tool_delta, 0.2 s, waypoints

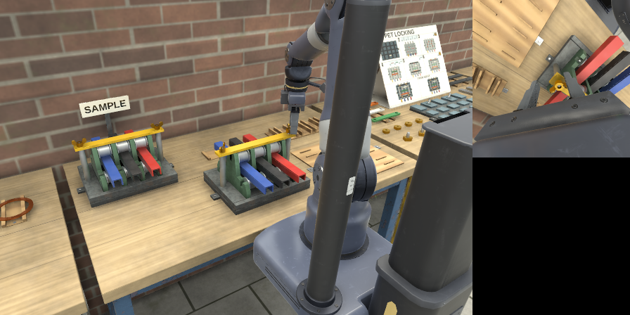R 178 468 1018, 0 100 0, -10 0 -100, 52. Base. Camera 633, 0 50 87, 100 0 0

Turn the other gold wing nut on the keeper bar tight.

R478501500499500500501 B500500500
